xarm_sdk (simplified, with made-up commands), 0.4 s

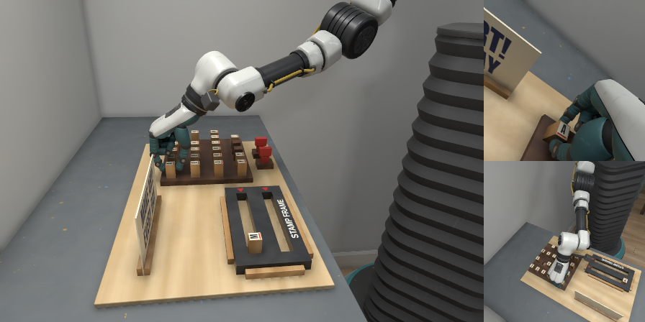R 550 -530 48, 0 0 -100, 71 -70 0, 9, tips 15 30 124, 15 64 125, 7 43 74, -10 40 66, -22 39 60. Base. Camera 968 -14 387, -71 -54 -45, -62 79 3
arm.set_servo_cartesian([549.9, -529.7, 48.2, 180.0, 0.1, 45.5])
arm.set_gripper_position(79)
arm.move_thumb(15.1, 29.7, 124.3)
arm.move_index(15.5, 64.1, 125.5)
arm.move_middle(6.5, 43.2, 74.2)
arm.move_ring(-10.1, 40.4, 66.0)
arm.move_little(-21.7, 38.8, 59.9)
base.move(0.0, 0.0, 0.0)

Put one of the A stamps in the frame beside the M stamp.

arm.set_servo_cartesian([549.7, -529.2, 57.7, 179.9, 0.1, 45.5])
arm.set_gripper_position(0)
arm.move_thumb(16.1, 41.2, 121.2)
arm.move_index(17.0, 53.4, 122.5)
arm.move_middle(6.6, 43.3, 69.3)
arm.move_ring(-10.1, 40.3, 61.3)
arm.move_little(-20.2, 39.3, 55.1)
